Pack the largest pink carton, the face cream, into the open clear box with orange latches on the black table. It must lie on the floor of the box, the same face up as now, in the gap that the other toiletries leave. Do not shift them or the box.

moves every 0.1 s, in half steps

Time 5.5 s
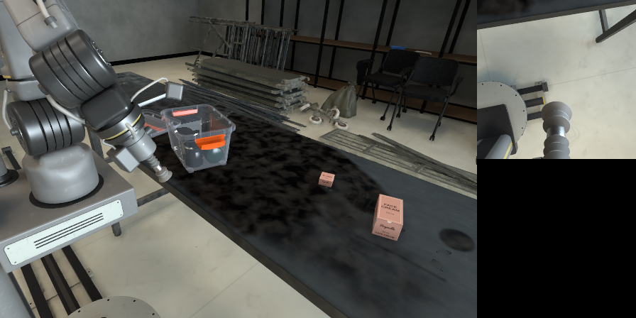C529 R468565351543589516569479431040e394479399

hold
B500495500
B500484500
B501469500
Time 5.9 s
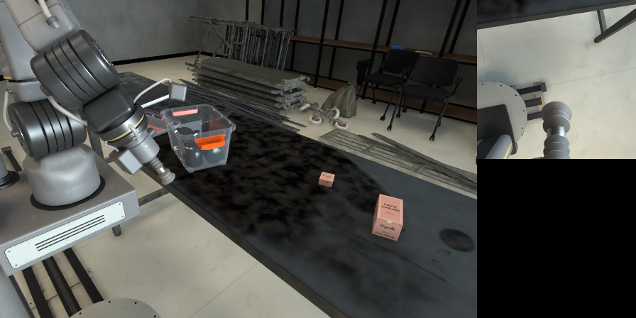C529 R471565348543589516569479431040e396479397

B501456500
B500447500
B501444500
B501446501
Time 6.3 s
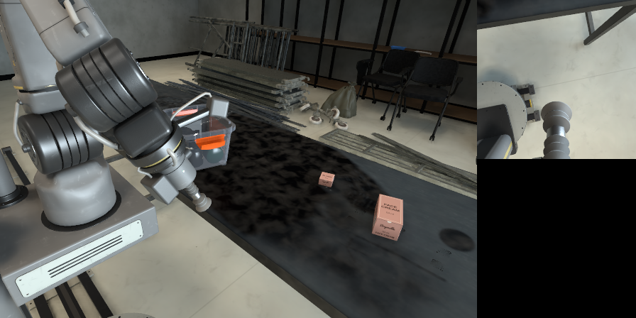C529 R488565331543589516569479431040e412479381

B500453501
B501464500
B501479500
B500493500
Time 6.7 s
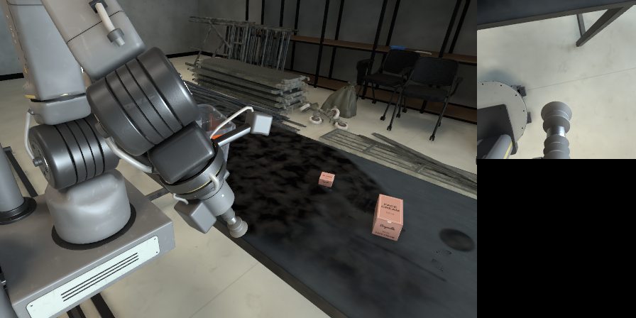C529 R498565321543589517570479431040e423479369

hold
hold
hold
hold
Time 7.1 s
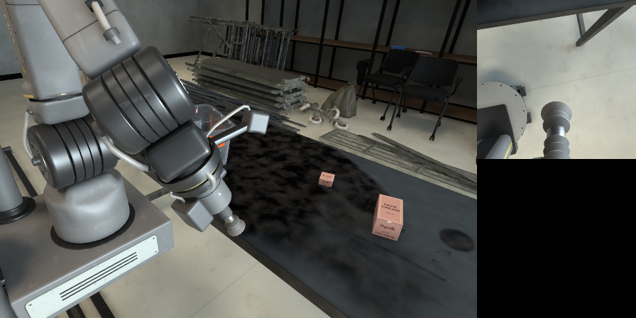C529 R497565322543589517569479431040e423479369

hold
R509502508496498499500
R519504516492494501500
R535506529486490501500
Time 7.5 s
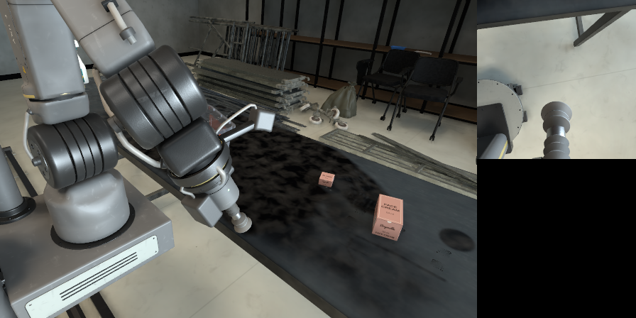C529 R501566324542590514572476434040e423479369

R550508538479488504500
R556512547473486505500
R562514550471484505500
R567514553471482503500
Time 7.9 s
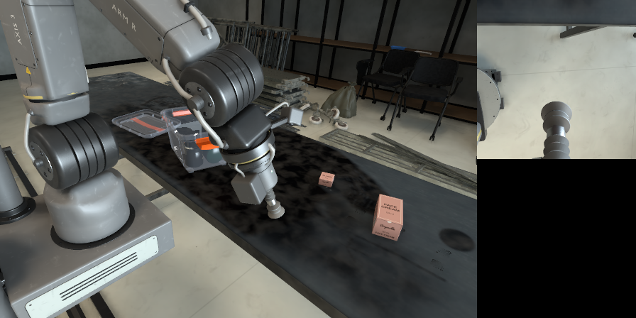C529 R514568335538592500580467449040e426479369

R571518556473482503500
R572520560479480502500
R574524561486476501500
R574526561490474498500
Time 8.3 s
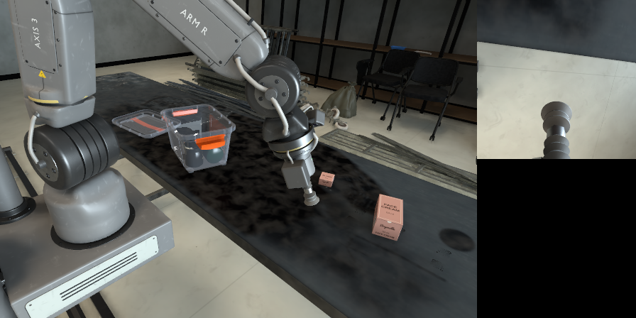C529 R530573348538592492587462469040e437481365

R574526561494474497500
R574528561496474497500
R575530559496474499500
R575530559496474499500e572530485
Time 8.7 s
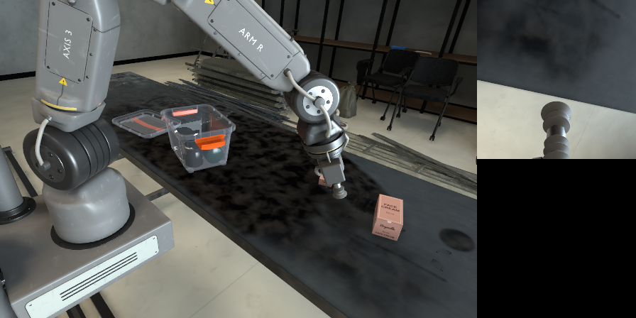C529 R547580362539592497591461488040e453485362

R575532559496474497500
R573534558495474495500
R572536560494474497500
R573538558494474501500
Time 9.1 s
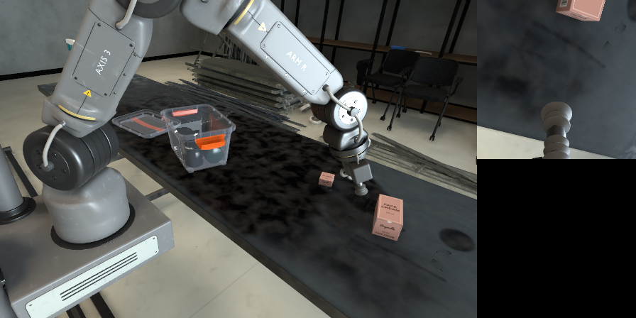C529 R563588375541591502591459508040e469493361

R571540556493474503500
R569542557492474511500
R567542555493476517500e580578509
R564544550492476521500
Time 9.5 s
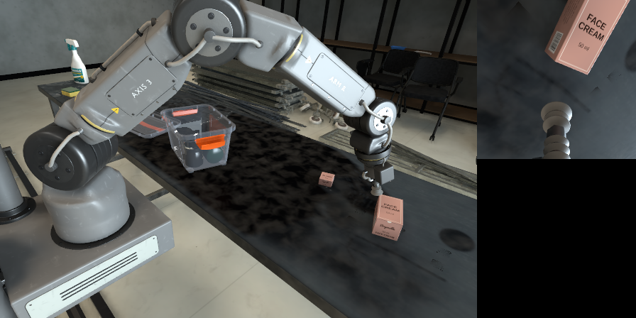C529 R579597387530595503591470528040e486508364

R561544546492476523500
R555546545492478521500
R548544537493480517500
R534534527496486509500
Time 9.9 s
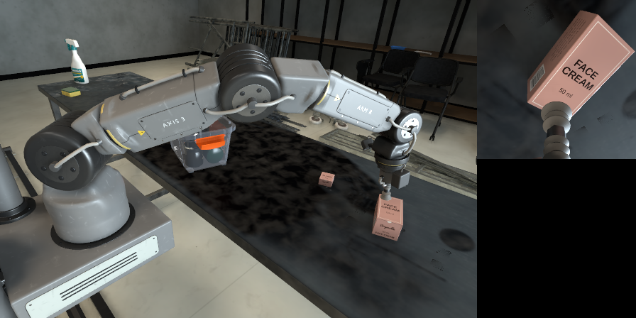C529 R590607396515599501589486544040e501532372

R521522516497492504500
R509508506
R504502501500498500500
hold
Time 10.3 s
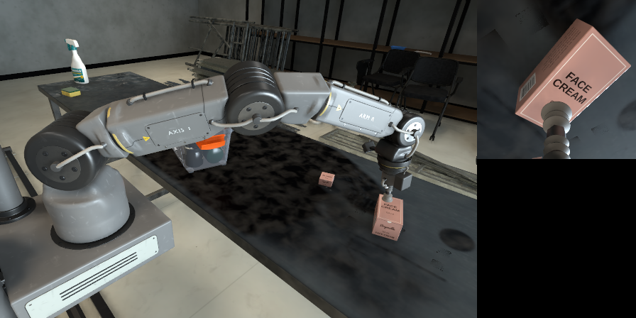C529 R592609398513599501587488547040e503539375

hold
R504510499500500500460
R507522495
R507532497
